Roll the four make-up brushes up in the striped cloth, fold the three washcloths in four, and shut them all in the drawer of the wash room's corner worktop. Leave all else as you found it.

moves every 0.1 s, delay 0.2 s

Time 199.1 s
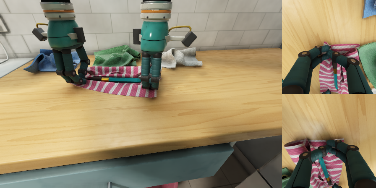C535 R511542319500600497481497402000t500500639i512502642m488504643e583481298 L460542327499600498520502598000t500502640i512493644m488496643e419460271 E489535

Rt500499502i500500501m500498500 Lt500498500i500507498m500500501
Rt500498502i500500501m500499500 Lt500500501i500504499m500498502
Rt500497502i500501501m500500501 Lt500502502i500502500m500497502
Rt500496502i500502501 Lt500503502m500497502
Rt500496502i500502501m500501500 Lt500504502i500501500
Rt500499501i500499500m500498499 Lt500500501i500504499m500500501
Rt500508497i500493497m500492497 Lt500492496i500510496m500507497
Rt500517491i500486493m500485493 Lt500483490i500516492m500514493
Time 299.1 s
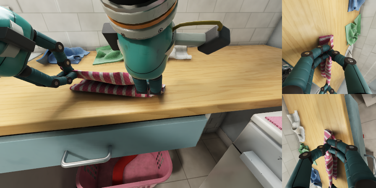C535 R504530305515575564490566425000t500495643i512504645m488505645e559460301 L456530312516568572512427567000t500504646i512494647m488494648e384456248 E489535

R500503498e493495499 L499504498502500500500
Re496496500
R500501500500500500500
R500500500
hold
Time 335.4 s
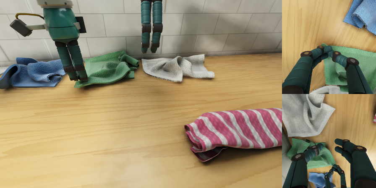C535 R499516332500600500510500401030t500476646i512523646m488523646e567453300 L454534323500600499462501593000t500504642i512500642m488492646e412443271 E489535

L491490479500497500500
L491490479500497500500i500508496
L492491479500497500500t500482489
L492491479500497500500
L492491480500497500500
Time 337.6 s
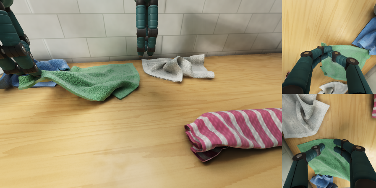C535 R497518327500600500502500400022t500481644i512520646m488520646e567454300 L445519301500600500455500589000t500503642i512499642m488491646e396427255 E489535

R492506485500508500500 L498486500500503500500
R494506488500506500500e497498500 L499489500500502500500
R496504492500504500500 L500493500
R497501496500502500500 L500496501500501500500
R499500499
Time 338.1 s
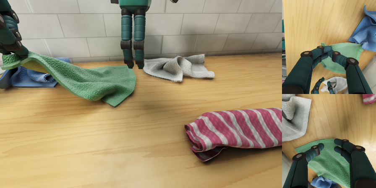C535 R493522319500600500486500401026t500478646i512521647m488521647e565454300 L444510301500600500460500592000t500503642i512499642m488491646e395424252 E489535

hold
hold
hold
R499501499500501500500t500501500i500498500m500498500
R499502498499503500500
R497504494499506501500
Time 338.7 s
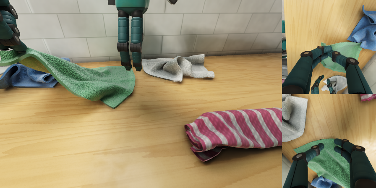C535 R492522318500600500484500401026t500478646i512521647m488521647e564454300 L444509301500600500461500592000t500503642i512499642m488491646e395424252 E489535

R495506491500509501500
R493509488500513500500
R492511486499515500500
R492512485499516500500
R492512485499516500500
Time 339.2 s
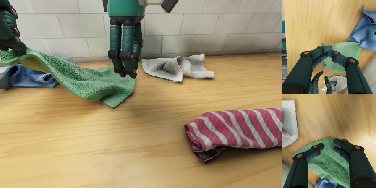C535 R489526313500600500468499405023t500479645i512519647m488519647e563455301 L444509301500600500461500592000t500503642i512499642m488491646e395424252 E489535

R492512487499514501500
R492512490500512501500
R493512493500509500500
R494511497499505500500
R495510501500503500500
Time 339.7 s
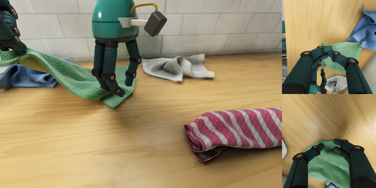C535 R485532306499600499444498417023t500479645i512519647m488519647e560459301 L444509301500600500461500592000t500503642i512499642m488491646e395424252 E489535

R495510503
R494508504500500500500e493502500
R494505505
R494503505
R494503504
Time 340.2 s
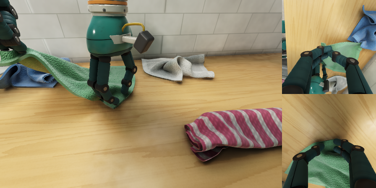C535 R482537307499600498441498419023t500479645i512519647m488519647e556462301 L444509301500600500461500592000t500503642i512499642m488491646e395424252 E489535

R496503503
hold
R500501500
R500501500
hold
hold
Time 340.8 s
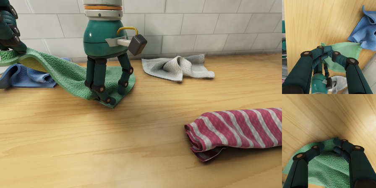C535 R480539309499600498441498419023t500479645i512519647m488519647e553463301 L444509301500600500461500592000t500503642i512499642m488491646e395424252 E489535

R499501499t500505500i500494500m500494500
hold
R498501498t500505500i500494500m500494500
R498501498t500505500i500495500m500495500
R498501498t500504499i500496499m500496499
R499501498t500514494i500488495m500489495
R499502498t500522489i500482492m500482492
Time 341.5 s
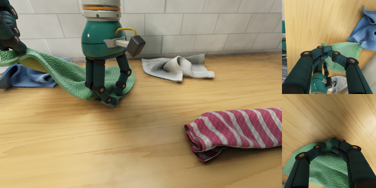C535 R479539308499600498441498419011t500485645i512513647m488513647e553463301 L444509301500600500461500592000t500503642i512499642m488491646e395424252 E489535

R499501498t500518490i500485493m500485493
R499500498t500514493i500488495m500490496
Rt500512494i500490496m500492497
Rt500511496i500491497m500494498
Rt500509496i500492497
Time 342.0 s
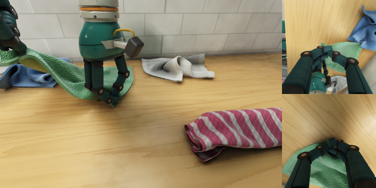C535 R479539307499600498441498419000t500491643i512507645m488505644e552463301 L444509301500600500461500592000t500503642i512499642m488491646e395424252 E489535

Rt500507497i500494498m500496499
Rt500505498i500495498m500497499
R500499500t500503499i500497499m500499500
R501496500t500502499i500498499
R502494501t500501500i500499500m500500501
R502491501500499500500m500501501
R504488500500497500500t500500501
R506486501500494500500i500499500
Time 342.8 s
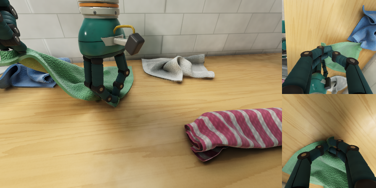C535 R479537307499600498441498419000t500490644i512508646m488507645e553462301 L444509301500600500461500592000t500503642i512499642m488491646e395424252 E489535

R508486502501491500500
R509485502501488499500
R510485501501487499500
R509487501500488500500
R508490501500490500500
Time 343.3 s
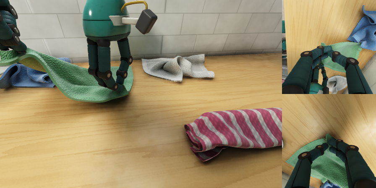C535 R483530308499600499453499412001t500490646i512507646m488507646e557458301 L444509301500600500461500592000t500503642i512499642m488491646e395424252 E489535

R505494501500494499500
R502497500500497499500
hold
hold
hold
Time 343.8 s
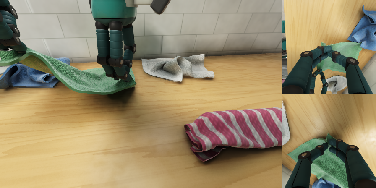C535 R486525308500600500467500406000t500490646i512507646m488507646e560456301 L444509301500600500461500592000t500503642i512499642m488491646e395424252 E489535

hold
R500498501500499500500 L500499500
R501496501t500506498i500496499m500496499 L499497500
R502490502500497500500t500514493i500489496m500489496e502491498 L498493501500502500500
R502484503500495500500t500522487i500482491m500483491 L496490501500503500500
R502478504500493501500t500523486i500480490m500484491 L494486501500503500500
R503476504500492500500 L494484502500504500500
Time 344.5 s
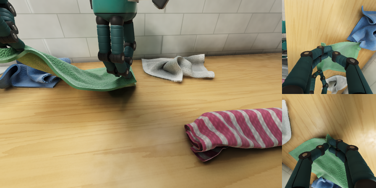C535 R487523308500600499469500405000t500493645i512507646m488504645e560454301 L444508302500600500462500593000t500503642i512499642m488491646e395423251 E489535

R503473505500492500500m500488494 L495480501500504500500
R502472505500492500500t500520488 L495478500500503500500
R501473503500493500500 L495478499500502500500
R500473501500494500500i500479489 L495478498500502500500
R499473500500494500500m500487493 L496478498
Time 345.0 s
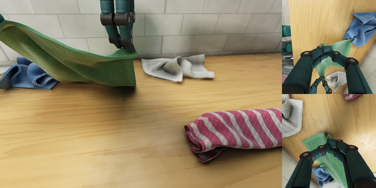C535 R488510311500600500483500401000t500496643i512507647m488500643e562448299 L441498302500600500468500595000t500503642i512499642m488492646e393421248 E489535

R497473499500495500500i500483491e496484497 L496479498500501501500
R496473498500495500500e494483496 L496480496500502501500
R496473497500495500500 L497481493500502500500
R496473496500496500500 L497484490
R496476495500496500500 L496490486
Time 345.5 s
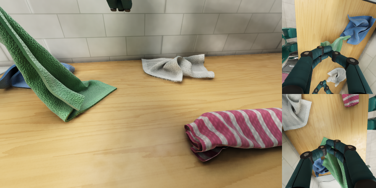C535 R487494311500600500494500400000t500498642i512501644m488500644e561440298 L438486301500600500471500596000t500503642i512499642m488492646e392417243 E489535

R495479491500496500500 L496493482
R496484486t500516491i500487493m500488494 L497495480
R496489480500499500500t500509494i500492496m500493496 L497497479e492496484
R496493476t500503498i500497499m500498499 L497497478
R496495474t500497501i500502501m500503502 L497497477
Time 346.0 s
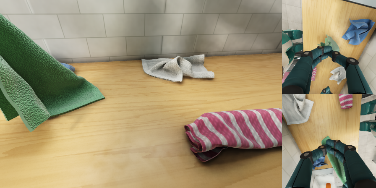C535 R485483308499600500501500400000t500498642i512501644m488500644e558435296 L437481294500600500472500596000t500503642i512499642m488492646e388415236 E489535

R496496473t500496501i500503501m500504502e497490496 L497496478
R496496473i500503501 L497497479
R496496474 L497497480
R496497477i500501500 L498498484499501500500
R497497482t500509496i500493497m500493497 L498499488
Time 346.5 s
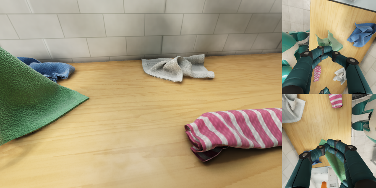C535 R482479293500600500501500400000t500494643i512504646m488504646e557430294 L435479280500600501472499596000t500503642i512499642m488492646e383415227 E489535

R498498488t500518491i500486493m500486493 L499499493
R499499493t500521488i500483491m500483491 L500499496
Rt500514492i500488494m500489494
Rt500506496i500494497m500494497
Rt500499500i500499500m500499500
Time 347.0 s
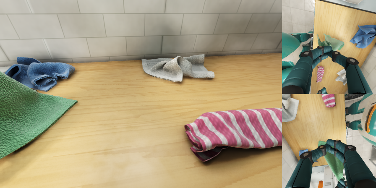C535 R481478284500600500501500400000t500498642i512502645m488502645e555428294 L434478275500600500473500596000t500503642i512499642m488492646e380415223 E489535

Rt500495502i500503501m500503501
Rm500503501
hold
hold
Rt500502499i500498499m500498499
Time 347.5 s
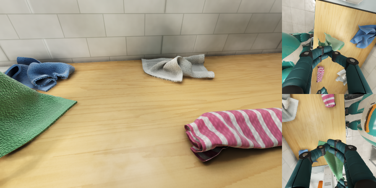C535 R481478284500600500501500400000t500494643i512504646m488504646e555428293 L434478274500600500473500596000t500503642i512499642m488492646e380415223 E489535

Rt500512493i500490495m500490495
Rt500521488i500483491m500483491
Rt500517490i500486493m500486493
Rt500509496i500493497m500493497
Rt500502499i500498499m500498499
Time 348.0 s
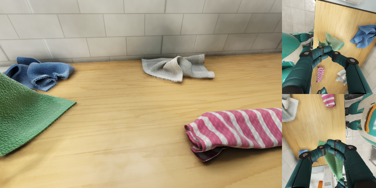C535 R481478284500600500501500400000t500496642i512502645m488503645e555428293 L434478274500600500473500596000t500503642i512499642m488492646e380415223 E489535

Rt500496501i500503501m500503501
Rt500496501i500503501m500503501
Rt500497501
hold
hold
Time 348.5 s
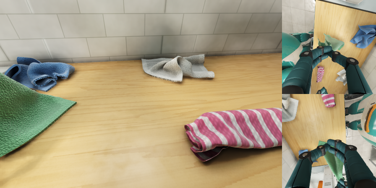C535 R481478284500600500501500400000t500495643i512504646m488504645e555428293 L434478274500600500473500596000t500503642i512499642m488492646e380415223 E489535

Rt500509496i500492497m500492497 E507500
Rt500518490i500485492m500485492 E529500
Rt500521488i500483491m500483491 E561500
Rt500518489 E592500
Ri500486492 E608500
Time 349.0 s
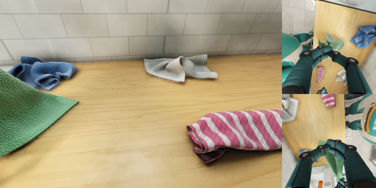C535 R482478284500600500500500400000t500496642i512502645m488502645e556428293 L435478275500600500474500597000t500503642i512499642m488492646e380415225 E491535

Rm500486492 E606500
Rt500515489 E583500
Ri500487493m500487493 E550500
Rt500514490
Ri500488493m500488493
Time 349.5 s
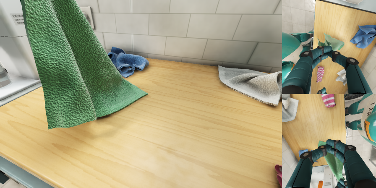C534 R515479283500600500454500411000t500499641i512501644m488501644e585430257 L469479298500600500522500598000t500503642i512499642m488492646e397417278 E520535

Rt500513490
hold
Ri500489493
Rt500512491m500489494
Rt500511492i500491495m500491495
R502501500t500499497i500502499m500502499 L501499500500499500500
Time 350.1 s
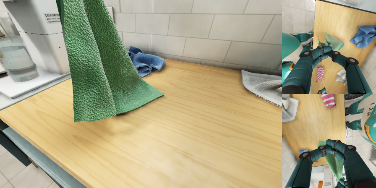C534 R520481279500600500443500418000t500499640i512501644m488501644e586431244 L477481299500600500534500594000t500503642i512499642m488492646e403418288 E525535

R505502498t500481503i500520504m500520504 L504496500
R511503496t500472505i500527505m500527505 L509492500500498500500
R518504495500501500500i500524504m500524504 L514489499500496500500
R524507493500502500500t500487503i500513501m500513501 L518486499500495500500
R527508492t500497501e520503484 L521483499500495500500e520487499
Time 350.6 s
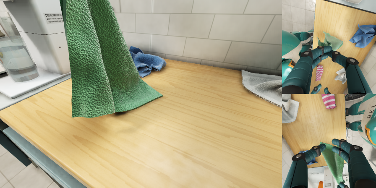C534 R524482278500600500443500418025t500478643i512520647m488520648e589432242 L479478299500600500531500595000t500503642i512499642m488492646e405417289 E525535

R528508492500501500500i500501499m500501499 L523483500500494500500
R528508491500502500500t500501500i500499499m500499499 L523485499500494500500
R528508491500502499500t500501500 L525488498500495500500
R528508492500502499500 L527491498501495499500
R528508492t500501501i500499500m500499500 L528496497500494499500
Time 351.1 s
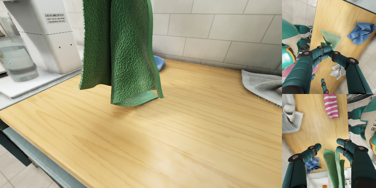C534 R539486273499600500440500420039t500471645i512527647m488527647e600435233 L491470299500600500521500598000t500503642i512499642m488491646e416411289 E525535

R527509491500501500500 L528499497500495500500
R527510492500502500500t500501500e516505478 L528500497500495500500
R527511493500502500500t500501500i500499500m500499500e514505479 L529500497500495500500
R526514494499503500500t500501500e513507481 L528500497500495500500
R525517495499503500500 L529500496500495500500
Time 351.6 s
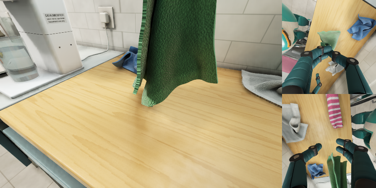C534 R554491269500600501437500422037t500472645i512526647m488526647e611439222 L507468297500600500511500599000t500503642i512499642m488491646e431408290 E525535

R524517496500503499500 L529499496500495499500e528496495
R524518497 L529500496500494499500
R524519496500502500500 L529500497500494500500
R524517497500503500500 L528499497500495500500t500483490
R524518497500503500500 L528500497500495499500i500509496
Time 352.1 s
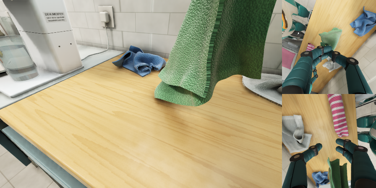C534 R567500267500600500434500425036t500473645i512526647m488526647e617443212 L523468295500600500501500600000t500503642i512499642m488491646e447406288 E525535

R522518496500503500500 L527501497500495499500
R519515497500503499500 L523501497500496500500t500484490i500510495m500515492
R515511498 L517500498500497500500i500511495m500514493
R509507499 L510500499
R504503499500501500500 L504500500
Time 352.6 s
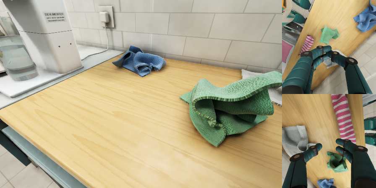C534 R579509265500600500430500429036t500473645i512526647m488526647e621448204 L537468294500600500492500600000t500500641i512498643m488498644e462407286 E525535

R502501500 L501500500
hold
Lt500487493i500509496m500511494
Lt500493496i500504499m500506497
Lt500496498i500501500m500503499
L500501500500501500500t500506500i500492501m500494500
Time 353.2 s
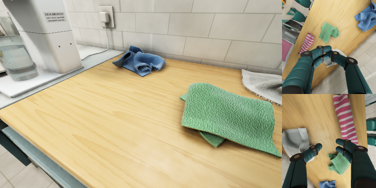C534 R581510265500600500429500429036t500473645i512526647m488526647e622449202 L539468294500600500491500600000t500501642i512498643m488498644e465408285 E525535

L500504499500503500500t500521503i500480503m500481502
L501508498500507500500t500525503i500478503m500477502
L502511497500511500500t500523503i500480503m500479502
L502515496500514500500t500512501i500488501
L502518495501516500500i500494500m500495500
L502519495500517500500
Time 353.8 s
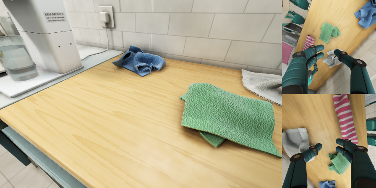C534 R581510265500600500429500429036t500473645i512526647m488526647e622449202 L540471293500600500501500600031t500525645i512477646m488476647e465409286 E525535

L503518495500517500500
L503519495500517500500
L502519495500518500500t500499500i500501500m500501500
L502519495500518500500
L502518495500517500500e504507503
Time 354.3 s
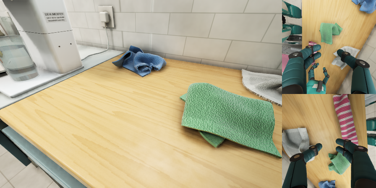C534 R581510265500600500429500429036t500473645i512526647m488526647e622449202 L541481290500600500533500594042t500530646i512471647m488471647e467414290 E525535

L503519495500517500500
L503519494500518500500
L502520495500517500500
L502518496500517500500
L502518495500518500500
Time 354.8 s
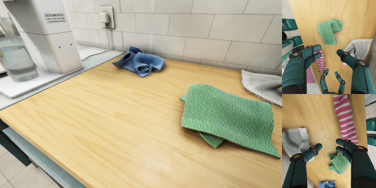C534 R581511265500600500429500429036t500473645i512526647m488526647e622449202 L542492287500600500563500578040t500529646i512472647m488472647e469420292 E525535

L502519494500517500500
L502519495500517500500
L502518495500517500500
L502518496500517499500
L501519496500518499500
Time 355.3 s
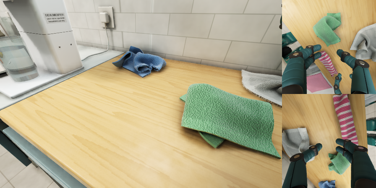C534 R581511265500600500429500429036t500473645i512526647m488526647e622449202 L543502284499600500585501553040t500529646i512472647m488472647e472426295 E525535

L501519495500518500500
L501518495500517500500
L501518496501517500500
L501518496500517500500
L501518495500517500500
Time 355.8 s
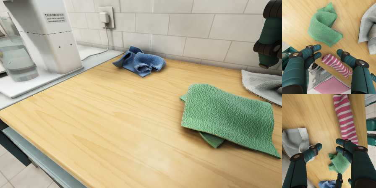C534 R581511265500600500429500429036t500473645i512526647m488526647e622449202 L544513282500600500598500522040t500529646i512472647m488472647e474433298 E525535

L501518495500517500500
L501518496500517500500
L501517496500516500500
L501515496500514500500e505507499
L501511497500511500500
